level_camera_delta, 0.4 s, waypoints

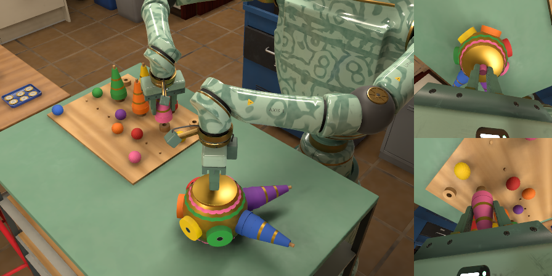R -137 751 1000, -9 97 24, -94 0 -34, 45. L 6 685 651, -1 100 0, 4 0 100, 16. Base. Camera 1700, -1 65 76, 100 2 0

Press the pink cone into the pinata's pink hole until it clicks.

R527485468474512513498 L500504501500500500484 B500500500
